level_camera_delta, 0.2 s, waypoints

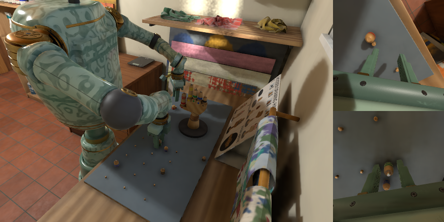R -10 587 594, 0 100 0, 48 0 88, 35. L 73 553 926, 0 100 1, -20 -1 98, 41. Base. Camera 617, 2 58 82, 100 -4 0

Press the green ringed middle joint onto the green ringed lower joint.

R500500500500500500466 L500500500 B500500500
